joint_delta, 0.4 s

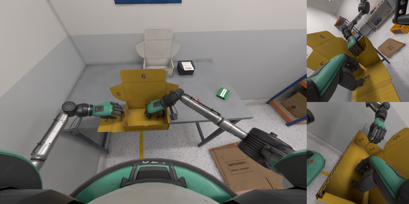R joints 32 30 -54 97 65 -64 -45, 387 -4 867, 3 -1 -100, 2 100 -1, 31, tips 15 24 124, 21 70 125, 4 70 125, -12 70 122, -27 72 109. L joints -8 33 3 101 93 -73 -89, 375 204 895, 22 -38 -90, -11 91 -41, 31, tips 15 -24 124, 21 -70 125, 4 -70 125, -13 -70 121, -28 -72 109. Torso joints 367. Base. Head 0 52. Camera 85 -1 1417, 60 0 -80, 0 -100 0

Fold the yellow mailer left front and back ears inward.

R500495494490493502499507t500499500i500513502l500500500 L509460434523435552533501t500500500i500500500m500500500r500500500l500500500 B500500500 E499500
